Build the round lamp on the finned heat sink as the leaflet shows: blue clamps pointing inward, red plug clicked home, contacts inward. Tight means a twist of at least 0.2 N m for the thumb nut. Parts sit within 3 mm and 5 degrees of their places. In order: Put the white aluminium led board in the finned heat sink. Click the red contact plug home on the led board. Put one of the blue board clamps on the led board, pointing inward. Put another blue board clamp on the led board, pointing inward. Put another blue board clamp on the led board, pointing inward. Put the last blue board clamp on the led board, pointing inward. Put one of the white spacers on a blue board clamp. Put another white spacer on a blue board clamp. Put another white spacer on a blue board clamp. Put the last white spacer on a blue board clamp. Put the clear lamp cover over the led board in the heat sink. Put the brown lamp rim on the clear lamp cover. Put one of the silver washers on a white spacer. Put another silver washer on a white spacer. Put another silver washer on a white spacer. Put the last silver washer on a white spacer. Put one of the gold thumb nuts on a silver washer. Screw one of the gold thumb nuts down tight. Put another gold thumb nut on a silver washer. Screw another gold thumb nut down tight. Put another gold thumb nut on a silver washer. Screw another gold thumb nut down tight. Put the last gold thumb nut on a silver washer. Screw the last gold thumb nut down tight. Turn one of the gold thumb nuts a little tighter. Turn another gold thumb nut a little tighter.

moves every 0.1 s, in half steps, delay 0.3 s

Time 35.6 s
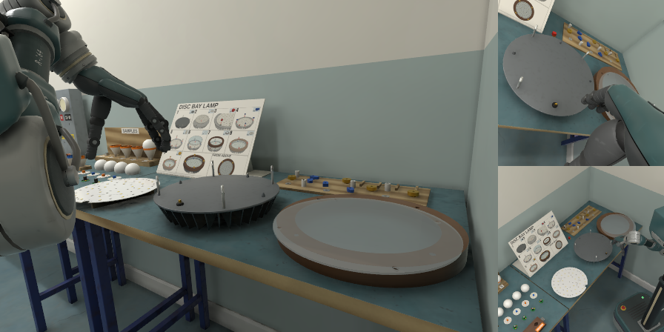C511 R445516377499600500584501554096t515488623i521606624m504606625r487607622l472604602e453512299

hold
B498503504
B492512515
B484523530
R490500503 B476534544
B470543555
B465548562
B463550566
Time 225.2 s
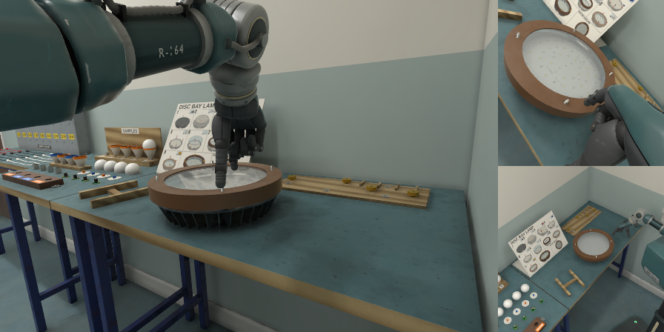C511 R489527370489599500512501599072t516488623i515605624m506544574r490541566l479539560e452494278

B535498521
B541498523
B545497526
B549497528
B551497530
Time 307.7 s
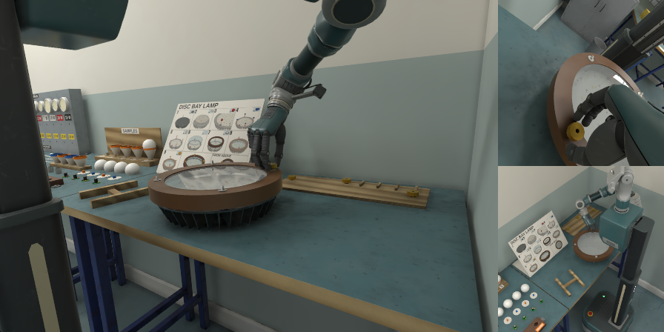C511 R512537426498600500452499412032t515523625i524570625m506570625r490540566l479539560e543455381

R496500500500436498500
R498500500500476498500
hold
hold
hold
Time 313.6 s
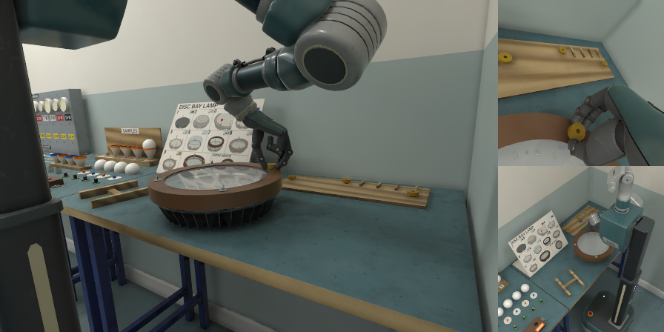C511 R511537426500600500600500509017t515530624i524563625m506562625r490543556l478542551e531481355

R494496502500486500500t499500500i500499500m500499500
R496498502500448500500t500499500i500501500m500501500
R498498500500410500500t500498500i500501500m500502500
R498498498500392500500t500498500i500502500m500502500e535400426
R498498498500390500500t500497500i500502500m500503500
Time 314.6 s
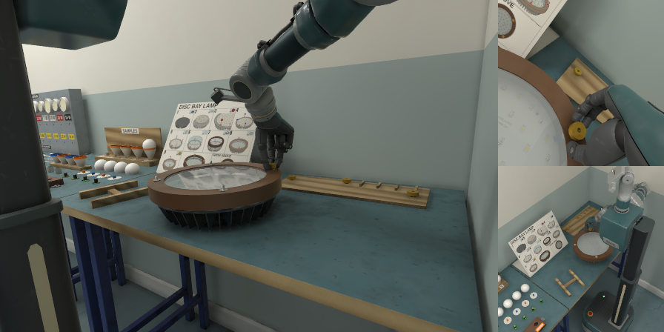C511 R511537426500600499533501594031t515524624i524570626m506570625r490542558l478541553e538455337

R500498500502450500500r500500502l500500502
R498500498500454500500
R498500500500458500500r500500502
R498500500500460500500r500500502l500500501e509486521
R496498500500458500500
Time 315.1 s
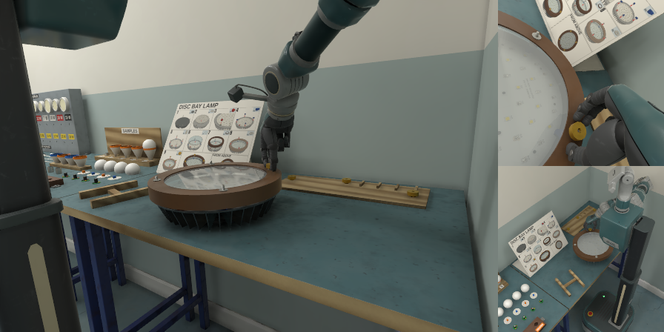C511 R511537426499600499479501598032t515524624i523570625m506571625r490541564l478540558e540448336

R496498500500456500500
R496500500500454500500l501499501
R496500500500444500500
R494498502500434500500
R494498502500418500500
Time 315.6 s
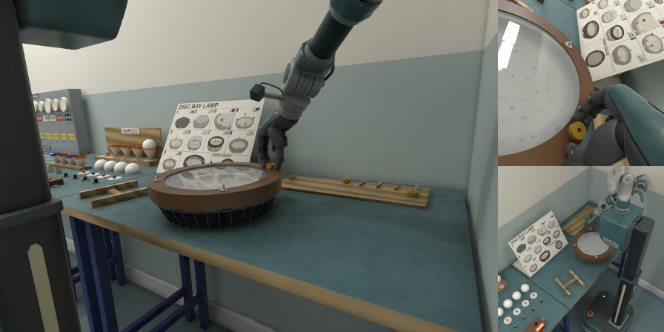C511 R512537426499600499443500582032t515524624i523570625m506571625r490541565l478540559e542446341

R496498502500402500500
R496498502500392500500e509524583
R496498500500390500500
R496498500500388500500
R496500500498388500500e498512594
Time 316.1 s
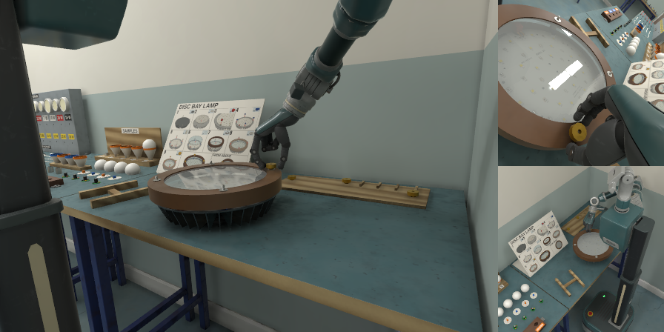C511 R511537427499600500401499517032t515524624i523570625m506571625r490541566l479539560e544451355

R498500500498388498500
R498500500500388498500
R498500498500388498500e489496573
R498500498500388496500
R498498500500388496500
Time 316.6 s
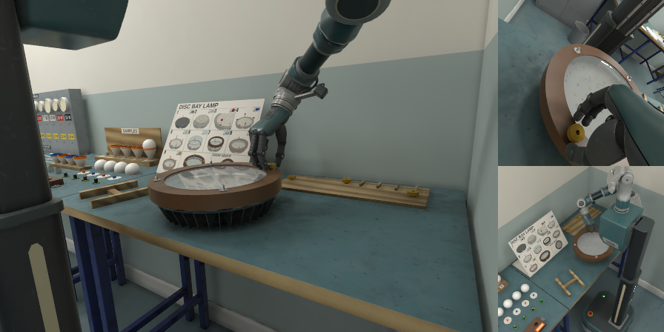C511 R511537427498600500435498424032t515524624i523570625m506571625r490541566l479539560e543455379

R496500500500396498500
R496500500500434498500
hold
hold
hold
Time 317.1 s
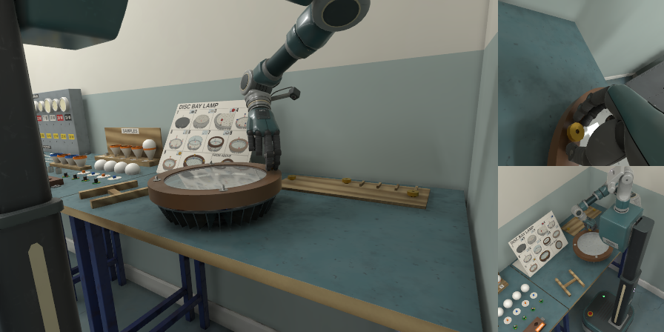C511 R511537427499600499519499402032t515524624i523570625m506571625r490541566l479539560e541453391

R498498500
R498498500500500500500
Rt500504500i500497500m501495500
R498500502
R498500502500502500500t500504500i500497500m500495500
R496500502500506500500t500504500i500497500m500495500
R498500500500514500500i500497500m500495500
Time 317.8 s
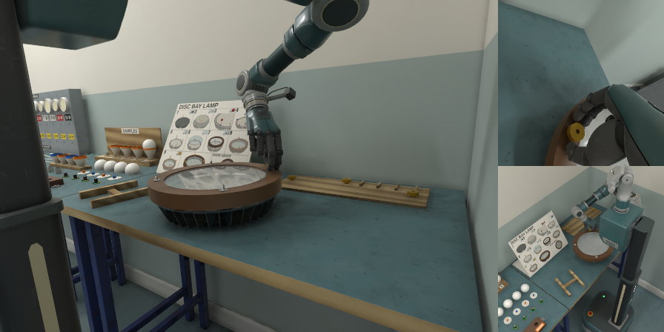C511 R511537427499600499520499402028t515525624i523569625m506569625r490541566l479539560e541453391

R498500498500524500500t500503500i500497500m500495500
R498500498500548500500t500501500i500502500m500500499e505498486
R498500500500582500500t501504499i500501500m500498499
R500500500500604500500t502509498i500498499m500496498r500500498l500500498
R500500498502612500500t502511497i500494499m499493498r500500497
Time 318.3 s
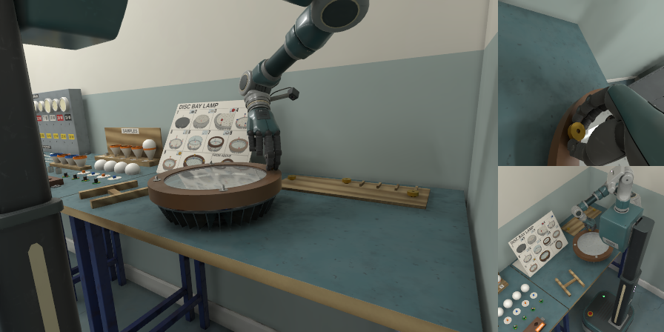C511 R511537427499600499506499400020t515529624i523565625m507563626r490541566l479539560e541453389

R500500496502612500500l501500497e513498427
R500500496500612500500t503510497i499495499r500500497
R498500496500612500500r500500497l501501497
R498500496502614500500
R498500496502610500500r500500497l500500498e500482406
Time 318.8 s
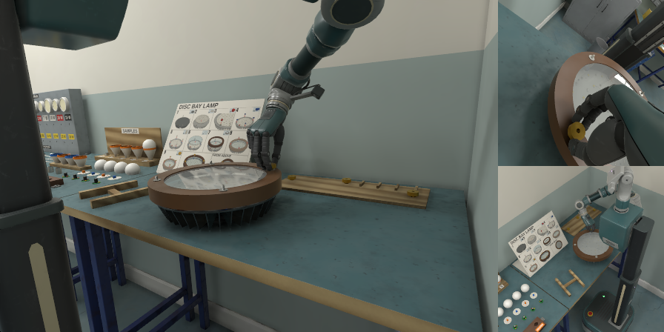C511 R511537427499600500422499438017t513531624i524564625m506562625r490540563l479539557e544454373

R496500496502606502500l500500498
R496500496502592502500t504510498r500501497l500500498
R496498496500572500500
R494500496500556500500t505510498l500501498
R494500498500548500500r499501498
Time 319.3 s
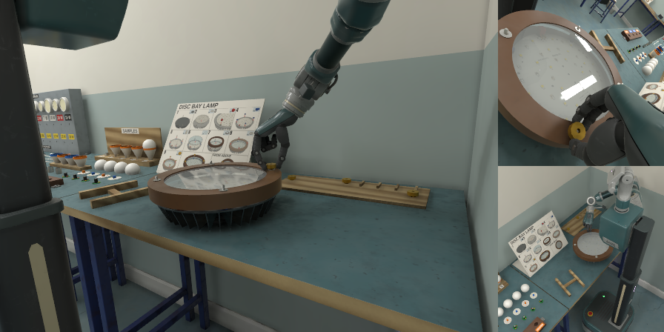C511 R512537427499600500406499533017t513531624i523564625m506562625r491540559l479540553e544450350

R494500496500542500500
R494500496500538500500
R494500498500534500500e497488482
R494500498500532500500
R494500498500532498500
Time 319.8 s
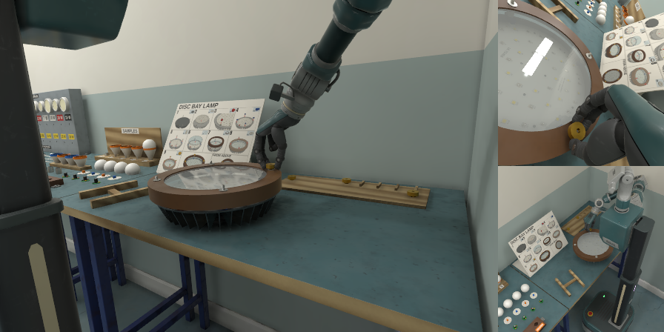C511 R512537427499600500431500573017t513531624i523565625m506562625r490542556l479541551e542447342

R492500498500532498500
R492500498500532500500t507510497i499495499m500495498r500501500l500501500
R492500498502532500500
R492500498502532500500
R492500498500530500500
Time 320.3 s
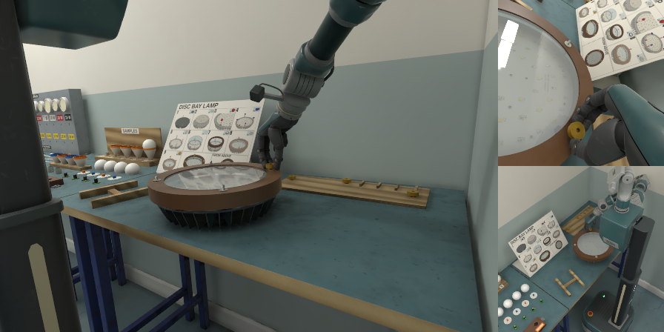C511 R512537427500600499459500591017t512531624i524564625m506562625r490542556l478541551e541446339

R492500498500530500500
R490500497500532500500
R490500499500532500500t509510498
R490500499500532500500
R490500499500532500500
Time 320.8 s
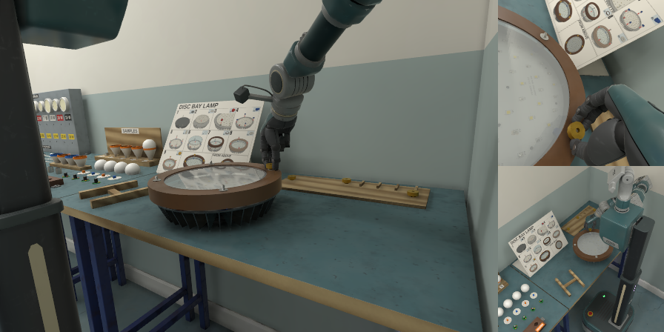C511 R512537427500600500483500599017t512532624i524564625m506562625r490543556l478542551e540448336

R490500499500534500500
R490498499500538500500
R490498501500540500500i498494498e499516508
R492500501502544500500e499520514
R492498501502550500500
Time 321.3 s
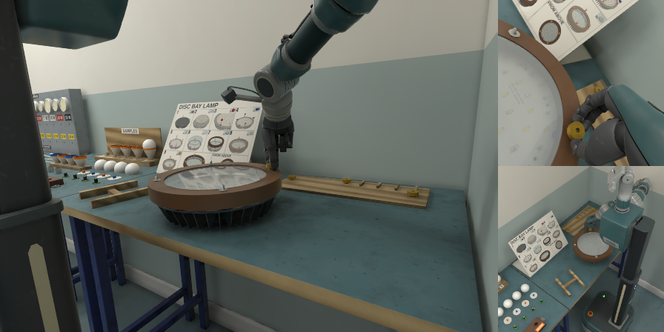C511 R512537427500600499514501599016t511532624i524565625m506561625r490543556l478542551e539452335

R488498501500558500500t510510497m500499500
R486498503500564500500
R486498505502552500500
hold
R494498502500506500500
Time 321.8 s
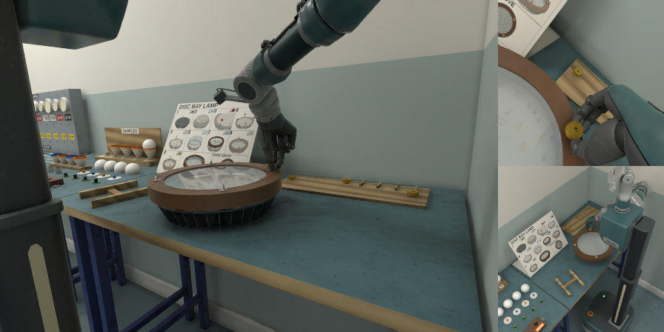C511 R512537426500600499557501582014t511533624i523565625m506559624r490543556l478542551e538461341

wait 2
Rt504504499i499496499m500499500
Rt499500500i500499500m500499500
Rt500499500i500501500m500501500
Rt500498500i500502500m500502500
R496500500t501498500i500502500m500503500
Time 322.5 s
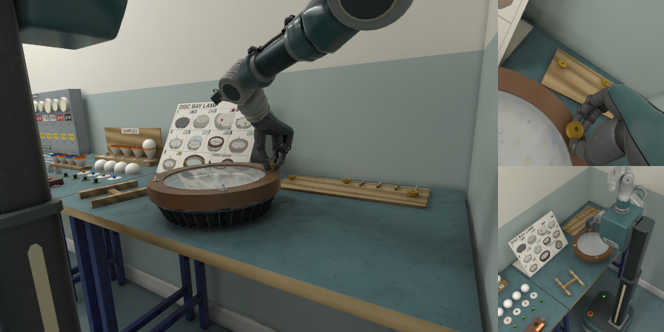C511 R511537427500600500570501571017t513532624i523566625m506560625r490543556l478542551e537464342

Rt501497500i500503500m500503500
Rt501493500i500507500m500511500r500499502l501498502
R498496500i500505500r500498506l501498503
R498482500t501495500i500502500m501507500r500499505l501498506
R498466500i500499500r500499503l500499505
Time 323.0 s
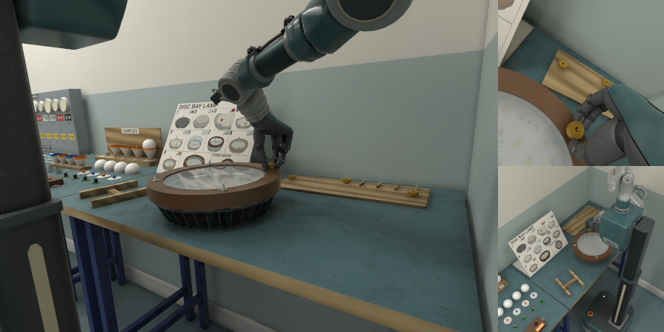C511 R511537427499600500570501571025t514527624i523570625m506565625r490542556l478541551e537464343

R502454502t501498501r500500502
R512456507500498500500r500500502l500500502
R543484523500490500500r500500502
R573514543500480500500r500500502l501500502
R593532554500476500500r500500502
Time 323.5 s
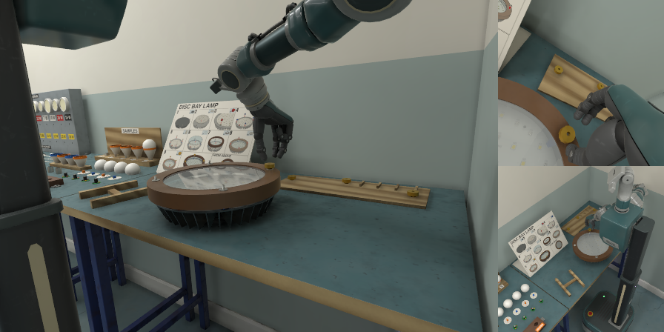C511 R512529428500600500570501572036t515522624i523572625m507572625r490541563l478539558e538460342

R599536558500474500500r500500502e509490519
R601538558500474500500e510496531
R601538558502474498500
R599540558502474500500
R597540556500474500500
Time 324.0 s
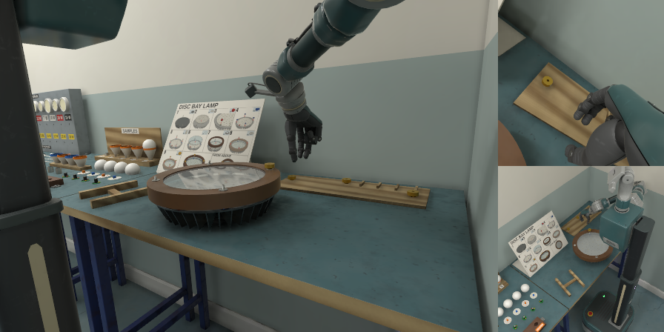C511 R536537442499600499553502585036t515521625i523572625m507572625r490541565l479539560e541457346

R591536552500476498500
R579530545502480498500
R560522534502486498500
R541514525502490498500
R519506511500494498500
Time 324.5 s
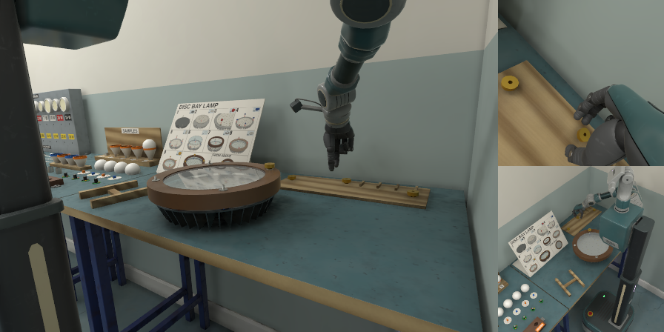C511 R563548457499600499532501595036t515521625i523572625m507572625r490541566l479539560e542460361

hold
hold
hold
R496500500
hold
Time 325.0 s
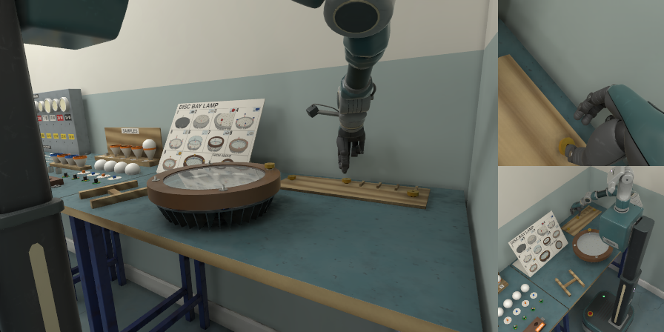C511 R568549460500600499528501596036t515521625i523572625m507572625r490541566l479539560e542461367

R498506496e502496506
R503518486500504500500e500502502
R505526482500506500500
R503530484
R499530492498502500500
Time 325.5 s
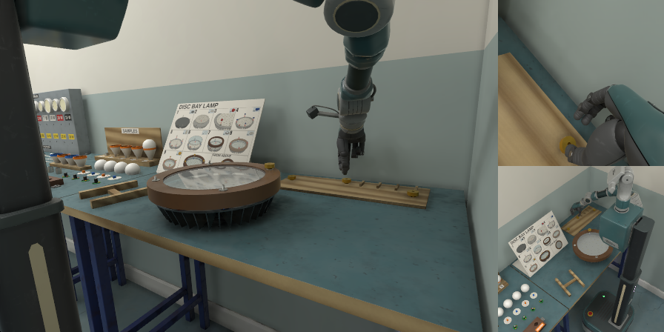C511 R568551459500600499529501596036t515521625i523572625m507572625r490541566l479539560e542461367

R498528498
R496520500
R494514496500500500500
Rt500502499
Ri501500500
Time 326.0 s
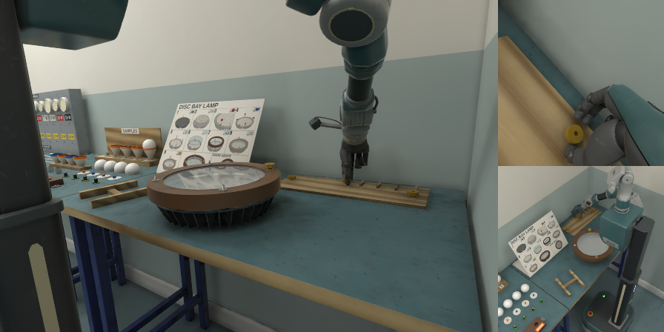C511 R569557457499600499531501595037t515520625i523572625m507572625r490541566l479539560e541464369

Rt500503499
R494510496t500505500i500496500m500496500
R494504496
R494502496m500496500
R494502496t500505500i500495500m500496500
Rt500505500i500495500m500496500
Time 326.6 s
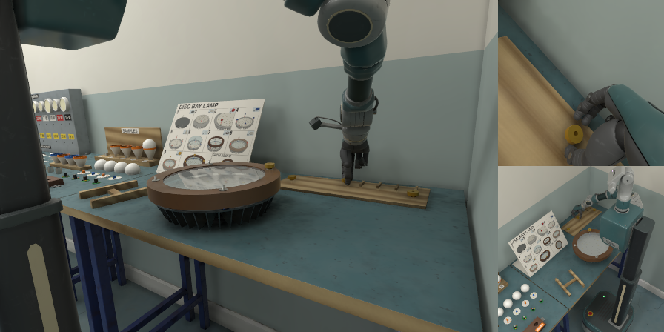C511 R570557457499600499531501595034t515521624i524570625m507569625r490541566l479539560e541464369

Rt500505500i500495500m500496500
Rt500505500i500495500m500496500
Rt500506500i500495500m500496500
Rt500506500i500495500m500496500
Rt500507499i500495500m500495500
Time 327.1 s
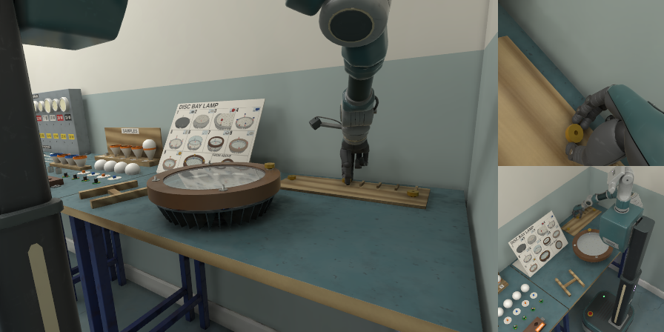C511 R569557457499600499531501595024t515524625i524563625m507564625r490541566l479539560e541464369

Rt500503499i500500499m500495500
Ri500500499m500495500
R494494498m500498500
R494478498t500508498i499495499
R478462499500492500500t500512498i499493499m499497498r500500498l500500498
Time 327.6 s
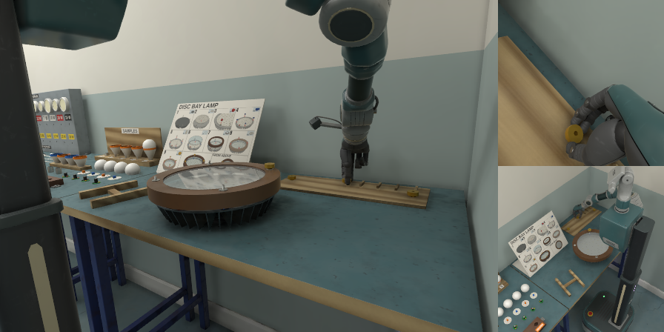C511 R569557457499600499531501595019t515525625i524561625m507557625r490541566l479539560e541464369

R450456497500480500500r500500497
R418460497500464500500l501500497
R392462495502452500500t502510498r500500497
R378466494500446500500t502511498m500496498r500500497l501501497e505480480
R376466494500444500500t502512497i499493498e505482488
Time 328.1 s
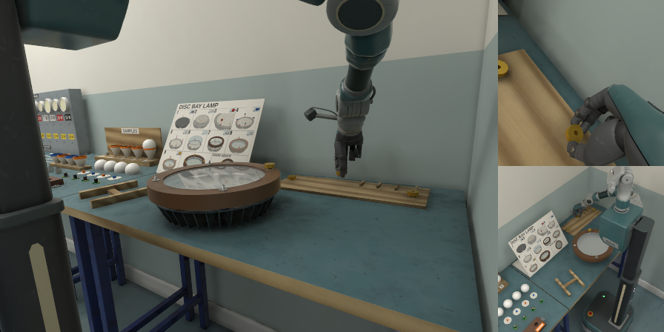C511 R560549456499600499517501599017t514527625i524560626m506558625r490541563l479539558e543459363

R374466496500444502500t502513497m500495498r500500497l500500498
R374468496500444502500i498492497l500500498
R374466496500444502500r500501497l500500498
R374466496500444502500l500501498
R374466496500444502500l500501498
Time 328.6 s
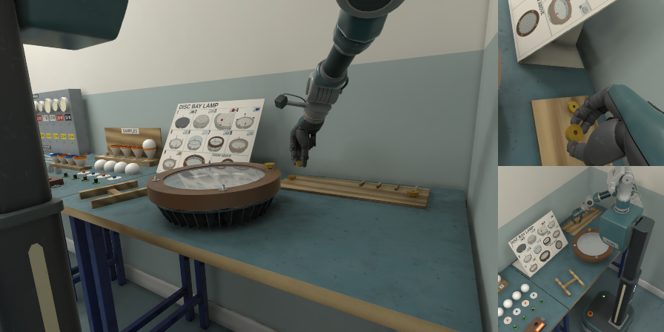C511 R528540455500600499467501594017t515527625i524560626m506557625r490541559l479540554e544456360

R376466496500444500500e500504538
R376466496500444500500r499501499l500501499e499502548
R376468496500444502500e496506558
R382468497500448502500t501512497m500496498l500501499e494508562
R392472495500452500500t501510497i499494498m500497498r500501499
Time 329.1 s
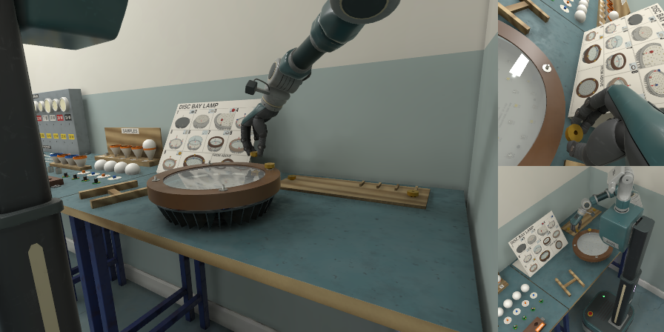C511 R496531453500600500424500565016t515527625i523560626m506557625r490542557l478541552e543456368

R418484495500464500500
R452504497500480500500t501510498
R478512499500492500500m500497499
hold
R496502498500500502500
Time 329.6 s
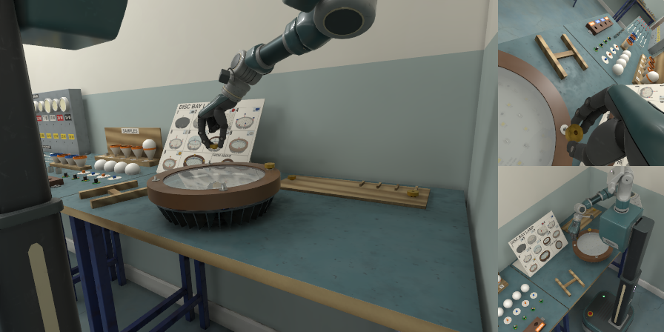C511 R472526452499600500406499533017t515527624i524561626m506557625r490543556l478542551e541459382

R498500500
R498500500
hold
hold
hold
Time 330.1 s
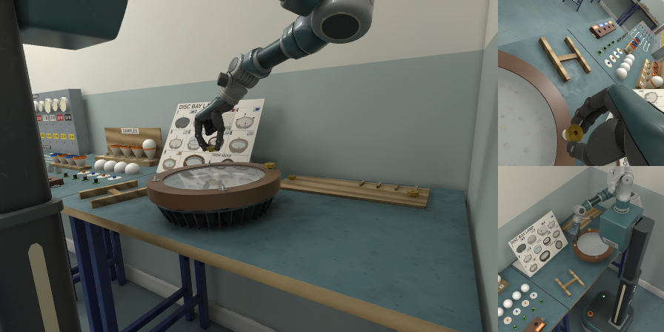C511 R471527452498600500405499532017t515527625i523560626m506557625r490543556l478542551e541460383

R498500500
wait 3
R494512506498500498500
R489524511
R487528513496498498500
R489526511
R494522508498500498500
R496518502
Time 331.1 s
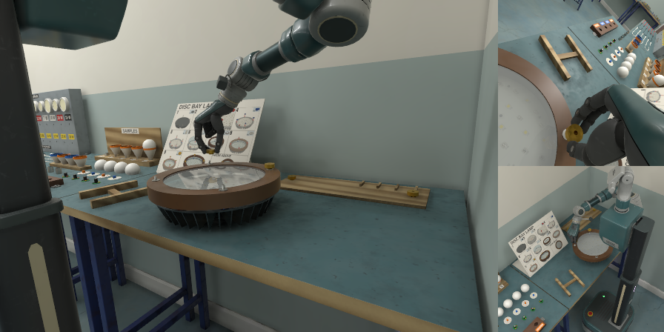C511 R470531454499600498405500532017t515527625i523560626m506557625r490543556l478542551e539462386

hold
Rt501512497
R496506498t501513497i499493499m500496499
Rt501514496i499493498m500496498
hold
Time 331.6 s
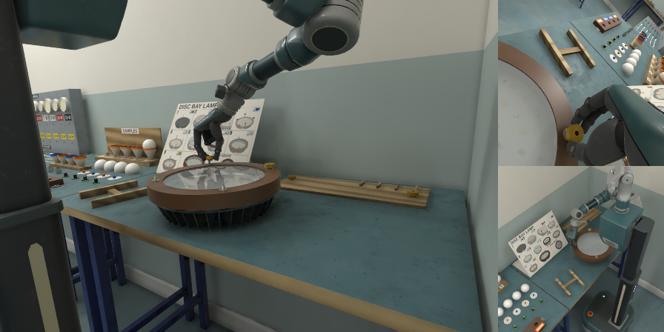C511 R470535455500600497405501531017t515527625i523560625m506557625r490543556l478542551e538464388

R496504496t502514497
R496502496t503514497
hold
R494502498
R494502496
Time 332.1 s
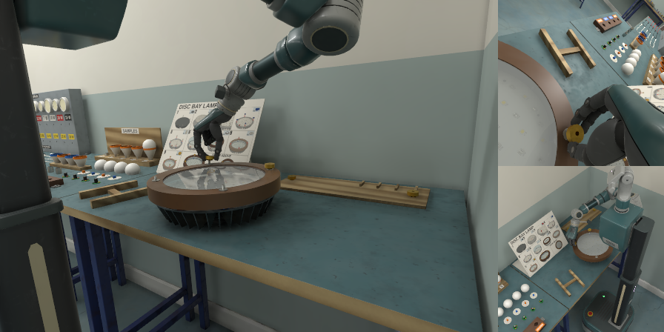C511 R469535455500600497405501531017t514527625i524559625m507557624r490543556l478542551e538464388

R494502494
R498500494t502512497m499497499
R500500494t502510497i499494498m499498499
R502500496m500497499
R504500498t502511498i499492498m500496499
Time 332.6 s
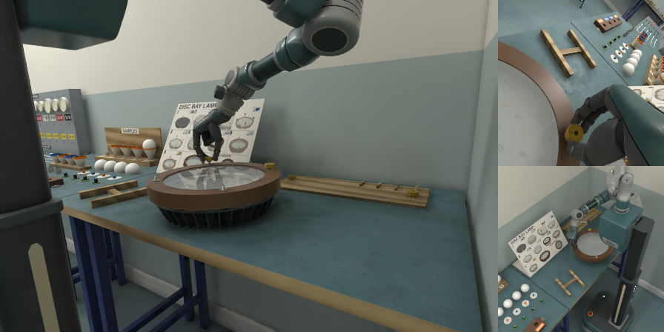C511 R469535455500600497405501531017t515527625i524560626m507557624r490543556l478542551e538464388

R502500500t502512497i499491497m500495498
R502500502i498490497m500494498
R498500504
hold
R494498500
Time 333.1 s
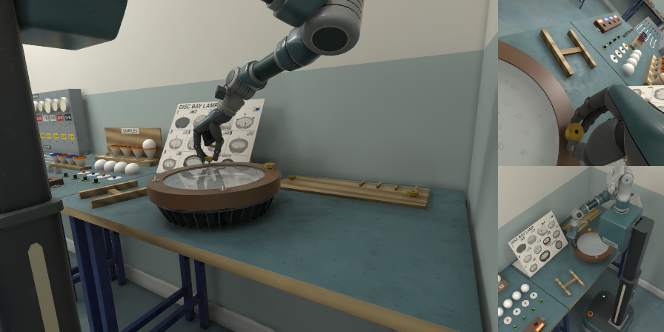C511 R469535455500600497405501531016t515529624i524562626m506558625r490543556l478542551e538464387

Rt501508498i499492497m499496498
R496500498
R498502498i499493498
R500504496t501510498m500498499
R500504498
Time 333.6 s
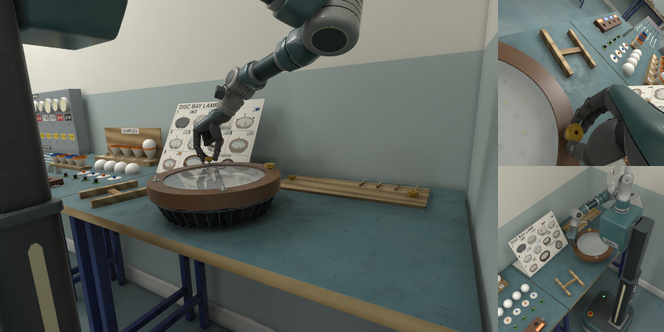C511 R469535455500600497405501531017t515527624i524561626m506557625r490543556l478542551e538464388

hold
Rt501510498i498490497m500495498
Rt501511498
Rt501511497
hold
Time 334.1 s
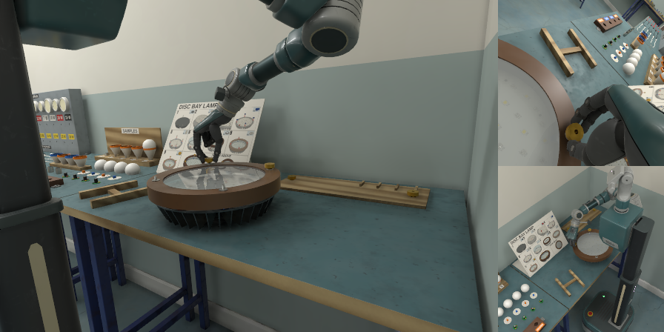C511 R469536455500600497405501531016t515528625i524562626m506558625r490543556l478542551e538465387

R500500496
R500500494500502500500
R501500492500512500500
R503502490500524500500e507492480
R502502492500540500500e508496472
R501502492500554498500
R499502492500560500500t504510498i499489496m499492497
R499502492500560500500
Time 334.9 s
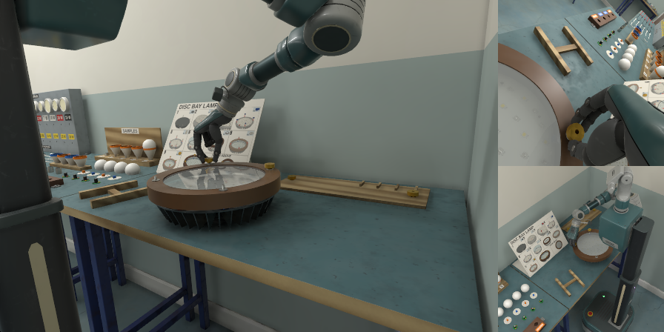C511 R469536454499600498410500543016t513529624i524562626m506559625r490543556l478542551e539464383

R499502492498558500500
R496502494498558500500
R496502494500560500500
R494502494500560498500
R494502494500562498500
